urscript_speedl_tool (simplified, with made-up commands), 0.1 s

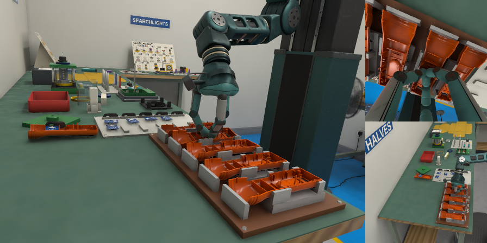R 80 182 574, 0 100 0, -27 0 96, 0, tips 0 -7 151, 7 4 150, -7 4 150. Base. Camera 225, 2 27 96, 100 -8 0

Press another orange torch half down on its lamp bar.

speedl(in_tool([-0.018, -0.087, -0.129, -0.01, -0.01, 0.37]), a=5)
rq_move(255)
set_thumb([0.000, 0.000, 0.000])
set_index([0.000, 0.000, 0.000])
set_middle([0.000, 0.000, 0.000])
set_base([0.000, 0.000, 0.00])
